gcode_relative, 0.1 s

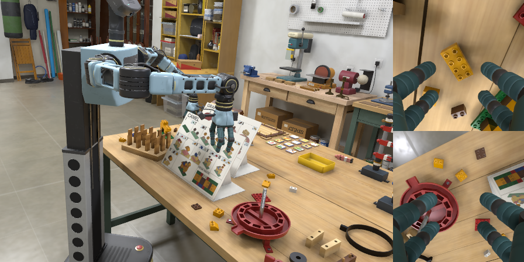R 535 -283 1080, 2 1 -100, -36 93 0, 44, tips 19 -30 131, 19 31 131, -19 30 131, -19 -31 131. L 332 583 877, -1 0 -100, -53 -85 1, 47, tips 19 31 131, 19 -32 131, -19 -32 131, -19 31 131. Base. Camera 544 -1370 1501, -9 94 -33, 99 12 7

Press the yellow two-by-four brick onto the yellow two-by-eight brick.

T1 G91 G1 X-1.2 Y-8.9 Z-23.1 A0.4 B-0.7 C-1.4 S44.8
T2 G91 G1 X-1.0 Y1.0 Z-9.2 A-0.2 B0.1 C5.8 S47.0
